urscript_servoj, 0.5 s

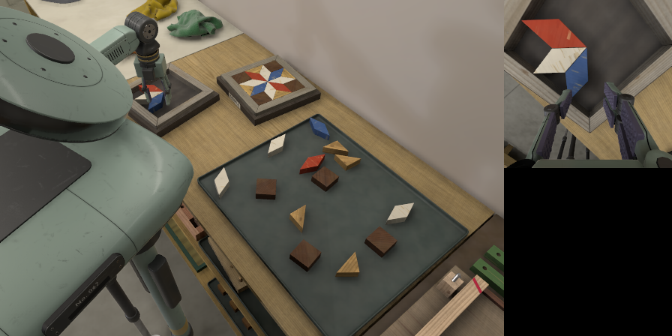R joints -93 104 79 98 75 99 -40, 597 337 78, 0 0 -100, 54 -84 0, 51. Torso joints 609. Base. Camera -64 -473 882, 54 36 -76, 55 -83 -1
servoj([-1.6292, 1.8075, 1.3717, 1.7185, 1.3070, 1.7233, -0.7029])
rq_move(147)
set_torso([0.609])
set_base([0.000, 0.000, 0.0000])

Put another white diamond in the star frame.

servoj([-1.6449, 1.8233, 1.2760, 2.0377, 1.2113, 1.7136, -0.8899])
set_torso([0.610])
